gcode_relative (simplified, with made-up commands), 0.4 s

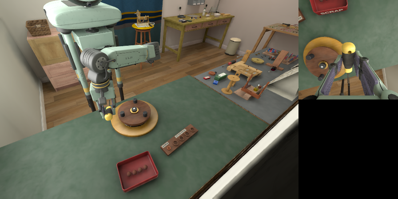R 641 -129 169, 1 -1 -100, -34 -94 0, 32. Base. Camera 1083 -218 619, -61 43 -67, 56 83 2

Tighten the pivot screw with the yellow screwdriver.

G91 G1 X4.7 Y48.3 Z29.2 A-2.0 B-4.4 C-27.5 S0.0
